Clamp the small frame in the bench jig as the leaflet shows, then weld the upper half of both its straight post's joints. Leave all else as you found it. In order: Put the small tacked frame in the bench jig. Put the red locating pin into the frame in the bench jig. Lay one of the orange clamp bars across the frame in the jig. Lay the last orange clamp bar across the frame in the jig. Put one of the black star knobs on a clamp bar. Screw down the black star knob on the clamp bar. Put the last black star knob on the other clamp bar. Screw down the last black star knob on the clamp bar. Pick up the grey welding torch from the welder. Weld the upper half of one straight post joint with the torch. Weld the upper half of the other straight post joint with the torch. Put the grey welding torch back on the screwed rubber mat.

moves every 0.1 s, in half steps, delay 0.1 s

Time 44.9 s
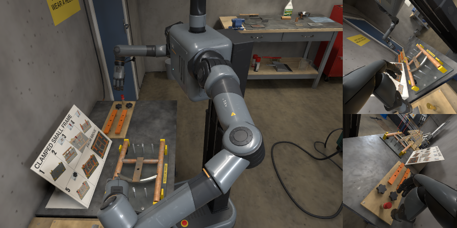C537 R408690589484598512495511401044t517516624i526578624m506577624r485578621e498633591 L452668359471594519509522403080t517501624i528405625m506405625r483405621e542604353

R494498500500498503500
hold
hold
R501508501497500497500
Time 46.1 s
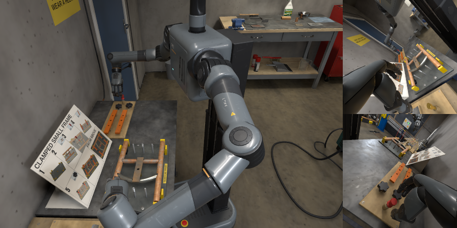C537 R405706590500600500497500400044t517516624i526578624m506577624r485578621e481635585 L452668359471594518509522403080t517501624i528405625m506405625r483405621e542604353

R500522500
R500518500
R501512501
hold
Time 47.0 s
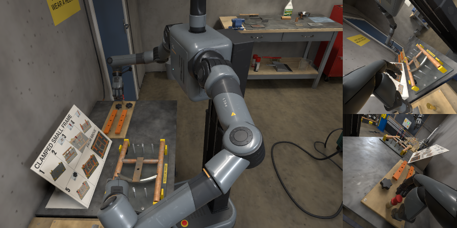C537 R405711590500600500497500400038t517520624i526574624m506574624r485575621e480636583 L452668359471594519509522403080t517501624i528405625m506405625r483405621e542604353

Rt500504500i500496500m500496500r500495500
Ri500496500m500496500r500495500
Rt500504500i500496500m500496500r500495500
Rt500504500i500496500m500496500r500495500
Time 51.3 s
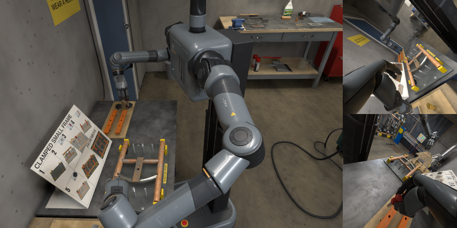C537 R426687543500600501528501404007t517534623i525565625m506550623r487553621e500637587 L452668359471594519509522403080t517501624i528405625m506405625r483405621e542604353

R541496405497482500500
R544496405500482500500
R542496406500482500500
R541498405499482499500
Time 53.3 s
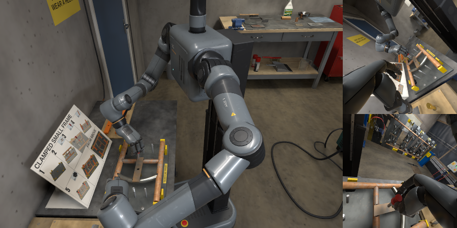C537 R453690433500600501576501435007t516534623i525565625m506551623r487553621e463653528 L452668359471594518509522403080t517501624i528405625m506405625r483405621e542604353

R506528473497496500500e482488486
R502524490e489492499
R499518501
R500510503
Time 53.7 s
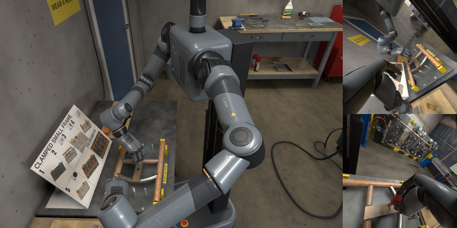C537 R454695430500600501577501437007t516534623i525565625m506551623r487553621e461651526 L452668359471594519509522403080t517501624i528405625m506405625r483405621e542604353

hold
hold
hold
hold
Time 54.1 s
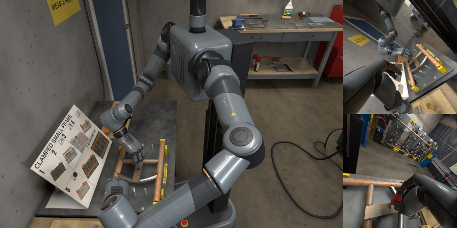C537 R454696430500600500577501437007t516534623i525565625m506551623r487553621e461651526 L452668359471594519509522403080t517501624i528405625m506405625r483405621e542604353

R496500498500500497500t505517494m500501501
R495500497
R492500494500500494500
R491502492500500492500e484488491
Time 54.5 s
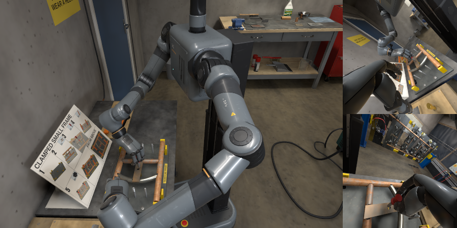C537 R453696429502600500577499437007t517534623i525565625m506551624r487553621e460651525 L452668359471594519509522403080t517501624i528405625m506405625r483405621e542604353

R492506494e479486495
R495512497500500497500e483490499
R496512498e493496498
R499514501e501500499
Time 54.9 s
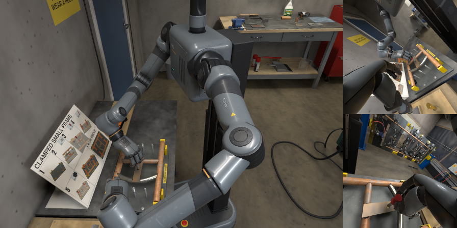C537 R451698428505600501577496437007t517534623i525565625m506551624r487553621e457649524 L452668359471594519509522403080t517501624i528405625m506405625r483405621e542604353

R500516500e504500499
R501518499
R500520500
R500520500
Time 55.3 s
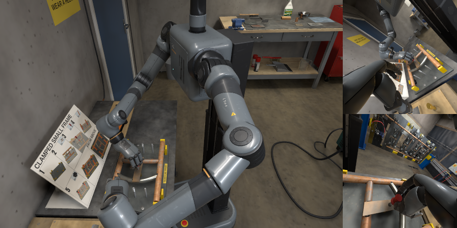C537 R451702428505600501577496437007t517534623i525565625m506551624r487553621e458649523 L452668359471594519509522403080t517501624i528405625m506405625r483405621e542604353

R500520500
R500518500
R500518500i498482493
R500516500
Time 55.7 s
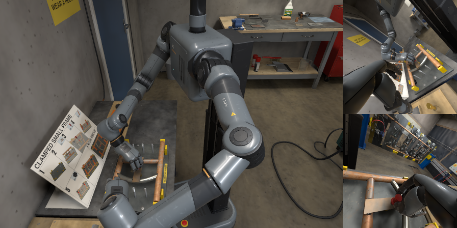C537 R451706428505600501577496437007t517534623i525565625m506551624r487553621e459649522 L452668359471594519509522403080t517501624i528405625m506405625r483405621e542604353

R500512500
R500506500
R501502501
hold
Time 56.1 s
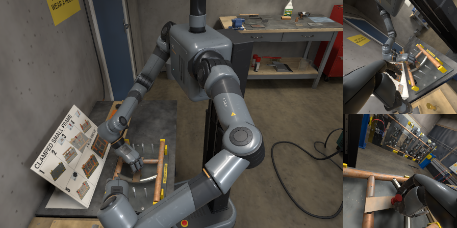C537 R451708428505600501577496437007t517534623i525565625m506551624r487553621e459649522 L452668359471594519509522403080t517501624i528405625m506405625r483405621e542604353

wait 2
Rt502509497i499491497
Rt499500500i500499500
Rt500499500i500501500m500501500r500501500
Rt500499500i500501500m500502500r500502500
Rt501498500i500502500m500503500r500503500
Rt501497500i500502500m500504500r500504500
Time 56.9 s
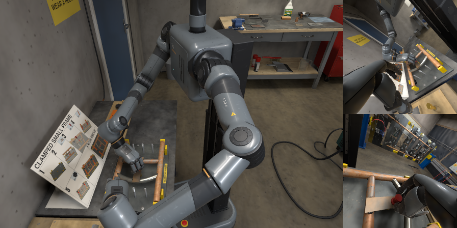C537 R451708428505600501577496437012t517532623i525567625m506553624r487555621e459649522 L452668359471594519509522403080t517501624i528405625m506405625r483405621e542604353

Rt500492500i501508499m500514500r499509500
R500500500t500487500i501512499m500518500r498519500
Rt500487500i501512499m500516500
Rt500492500i501505500m500512501r499511500
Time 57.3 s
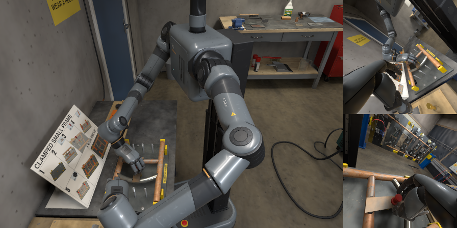C537 R451708428505600501577496437038t517520623i526579624m506571624r485571621e459649522 L452668359471594519509522403080t517501624i528405625m506405625r483405621e542604353

Ri500500501r499506500
Ri500497500
hold
Rm500501500
hold
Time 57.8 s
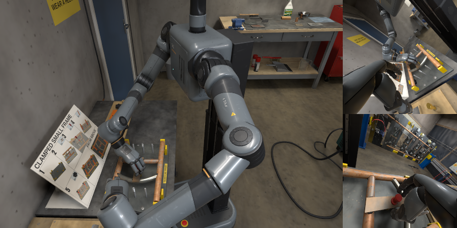C537 R451708428505600501577496437045t517516623i526577624m506578625r485577621e459649522 L452668359471594519509522403080t517501624i528405625m506405625r483405621e542604353

hold
R500492500
R500482500t500497500i500503500m500503500r500503500
R498468504t500496500r500504500
R498460513m500503500
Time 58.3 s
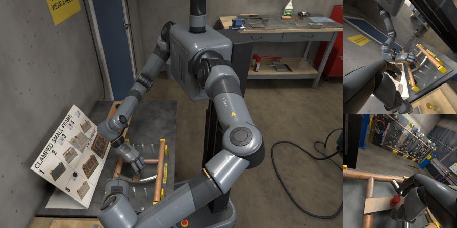C537 R451704428505600501577496437049t517514623i527580624m506580625r484580621e458649523 L452668359471594519509522403080t517501624i528405625m506405625r483405621e542604353

R497458530498498504500
R496462549498494507500
R492470572498490510500
R489478590498488510500
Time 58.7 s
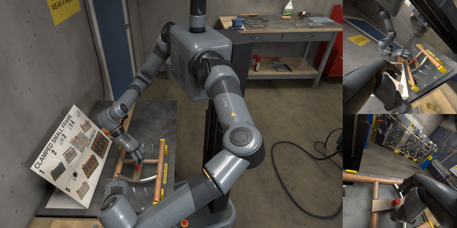C537 R450696438500600499580500440052t517512623i527580624m506581625r484581621e457649534 L452668359471594519509522403080t517501624i528405625m506405625r483405621e542604353

R489482599498488510500
R490484603498488513500
R489486604498488513500
R489488604498488513500
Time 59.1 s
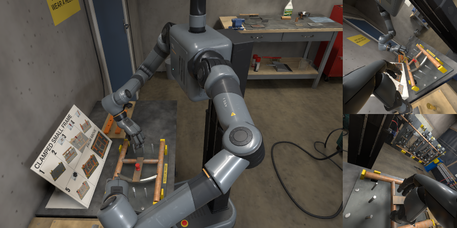C537 R447692460490599496585506447052t517512623i527580624m506581625r484581621e460646555 L452668359471594519509522403080t517501624i528405625m506405625r483405621e542604353

R489488604498488513500
R489486604498488513500e531466585
R487486603498488513500
R487488603499486511500
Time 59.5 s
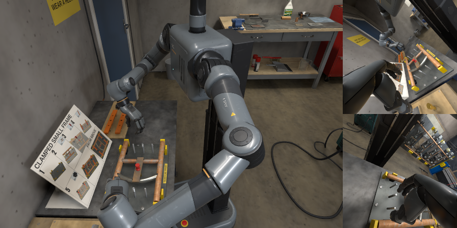C537 R444689483480598492588515455052t517512623i527580624m506581625r484581621e467638575 L452668359471594519509522403080t517501624i528405625m506405625r483405621e542604353

R483492601499486511500
R476498599500486508500
R466506594503484506500
R456516585504482504500
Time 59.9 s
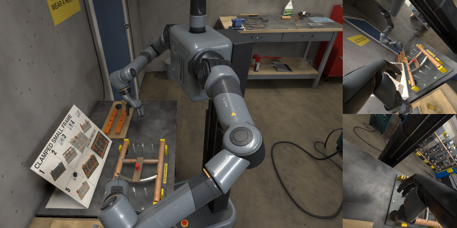C537 R439688505474596490591521465052t517512623i527580624m506581625r484581621e474624589 L452667359471594519509522403080t517501624i528405625m506405625r483405621e542604353

R443526578507482502500
R435532574508480500500
R431536570510480499500
R433536566510480499500
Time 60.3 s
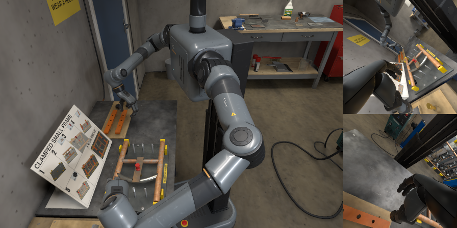C537 R426695522474596491595523480052t517512623i527580624m506581625r484581621e471620590 L452668359471594519509522403080t517501624i528405625m506405625r483405621e542604353

R439534560508480500500
R445530555508484500500
R459522542508488500500
R475514526506492500500
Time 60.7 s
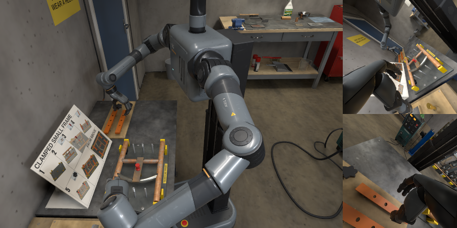C537 R414702534476597494597524494052t517512623i527580624m506581625r484581621e466621587 L452668359471594518509522403080t517501624i528405625m506405625r483405621e542604353

R489506512
R497500503
hold
hold
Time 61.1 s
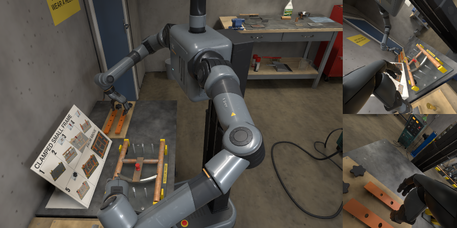C537 R412703535476597494597524496052t517512623i527580624m506581625r484581621e466622586 L452668359471594519509522403080t517501624i528405625m506405625r483405621e542604353

R500500500
R500502500
R500510500
R502518496
R502534493
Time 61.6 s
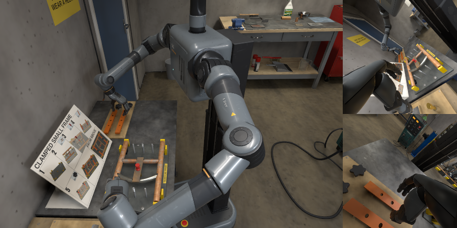C537 R412705535476597494597524496052t517512623i527580624m506581625r484581621e465623585 L452668359471594519509522403080t517501624i528405625m506405625r483405621e542604353

R503548492
R503552492
R503550495
R502542496
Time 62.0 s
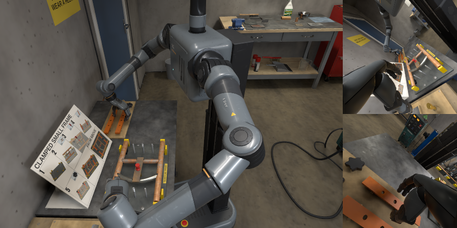C537 R413716533476597494597524496052t517512623i527580624m506581625r484581621e465628581 L452668359471594519509522403080t517501624i528405625m506405625r483405621e542604353

R501532499
R500520500
R500510500
R500504500
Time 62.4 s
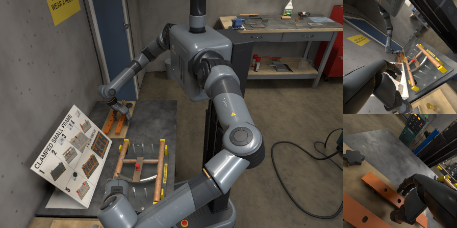C537 R413721533476597495597524496052t517512623i527580624m506581625r484581621e465631580 L452668359471594519509522403080t517501624i528405625m506405625r483405621e542604353

hold
hold
Rt500506500i500495500m500495500r500495500
hold
Ri500495500m500495500r500495500
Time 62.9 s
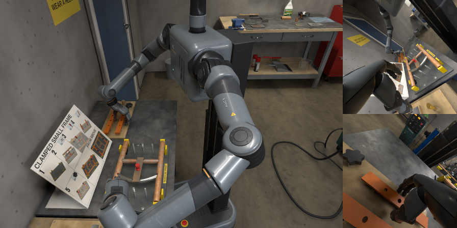C537 R413721533476597495597524496044t517516623i526577624m506578625r485577621e465631580 L452668359471594519509522403080t517501624i528405625m506405625r483405621e542604353

Rt500504500i500496500m500495500r500495500
Rt500504500i500496500m500495500r500495500
Ri500496500m500495500r500495500
Rt500504500i500496500m500495500r500495500
